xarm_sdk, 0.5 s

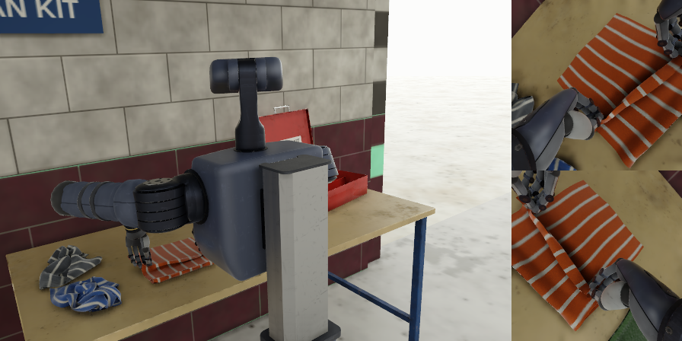R 541 -115 29, -47 1 -88, 86 22 -46, 0, tips 18 46 122, 23 58 126, 4 53 123, -13 51 122, -28 53 109. L 568 101 34, -46 1 -89, -85 27 45, 0, tips 15 -51 119, 21 -57 125, 4 -55 124, -12 -53 121, -28 -55 109. Base. Camera -733 539 697, 79 -56 -25, -58 -81 -4
right.set_servo_cartesian([541.1, -114.9, 29.3, -152.4, -6.6, 101.2])
right.set_gripper_position(0)
right.move_thumb(17.5, 46.3, 122.0)
right.move_index(22.6, 58.0, 125.8)
right.move_middle(3.6, 53.3, 123.3)
right.move_ring(-12.6, 51.2, 121.6)
right.move_little(-27.8, 52.9, 109.3)
left.set_servo_cartesian([568.3, 100.7, 34.5, 153.2, -6.5, -104.2])
left.set_gripper_position(0)
left.move_thumb(15.4, -51.4, 119.1)
left.move_index(20.8, -56.5, 125.0)
left.move_middle(4.3, -54.8, 123.7)
left.move_ring(-12.4, -52.8, 121.4)
left.move_little(-28.0, -55.3, 109.0)
base.move(0.0, 0.0, 0.0)

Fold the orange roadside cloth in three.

right.set_servo_cartesian([544.3, -115.5, 23.4, -151.9, -6.7, 101.2])
right.set_gripper_position(3)
right.move_thumb(19.0, 68.1, 110.7)
right.move_index(19.5, 40.9, 118.3)
right.move_middle(4.1, 48.7, 121.1)
right.move_ring(-12.6, 51.1, 121.6)
right.move_little(-27.8, 52.8, 109.3)
left.set_servo_cartesian([572.3, 100.3, 28.4, 152.7, -6.5, -103.6])
left.set_gripper_position(1)
left.move_thumb(18.2, -68.2, 110.5)
left.move_index(19.8, -40.7, 119.1)
left.move_middle(4.9, -48.3, 121.0)
left.move_ring(-12.4, -51.6, 121.4)
left.move_little(-27.1, -53.6, 109.0)
